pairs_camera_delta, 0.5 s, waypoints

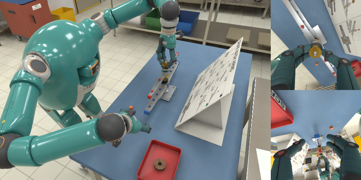R 8 115 708, 30 8 95, -86 -42 30, 58, tips 0 -38 146, 12 37 146, -12 37 147. L 141 -123 871, 4 75 66, 48 56 -68, 23, tips 0 20 145, 12 -19 146, -12 -21 146. Base. Camera 663, -4 -75 -66

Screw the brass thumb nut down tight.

R: position x=+0 y=+0 z=+0 thumb thumb_x=+0 thumb_y=+0 thumb_z=+0 index index_x=+0 index_y=+0 index_z=+0 middle middle_x=+0 middle_y=+0 middle_z=+0 | L: position x=-1 y=+0 z=+0 rotation rx=+2.6 ry=+51.2 rz=+44.6 grip=-15 thumb thumb_x=+0 thumb_y=-13 thumb_z=-5 index index_x=+0 index_y=+13 index_z=-4 middle middle_x=+0 middle_y=+13 middle_z=-4
